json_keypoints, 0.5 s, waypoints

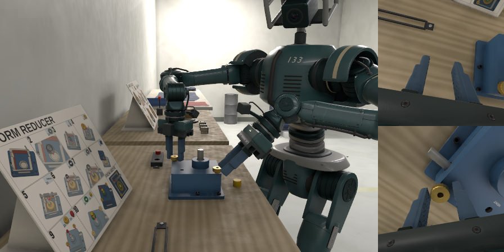R 449 -125 87, 0 0 -100, -38 92 0, 35. L 472 162 136, 61 -36 -70, -50 -86 0, 35. Base. Camera 958 761 392, -52 -83 -20, -85 53 1
{"right": {"points": [449.6, -124.5, 207.3, 459.8, -150.2, 87.4, 438.7, -99.6, 87.3]}, "left": {"points": [398.4, 205.5, 220.2, 458.0, 138.7, 135.7, 485.6, 185.9, 135.5]}, "base": [0.0, 0.0, 0.000]}

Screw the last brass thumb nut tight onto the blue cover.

{"right": {"points": [450.3, -124.7, 207.6, 454.4, -133.8, 87.6, 444.7, -116.3, 87.6]}, "left": {"points": [398.1, 205.4, 220.0, 457.9, 138.7, 135.6, 485.4, 185.9, 135.5]}, "base": [0.0, 0.2, 0.000]}
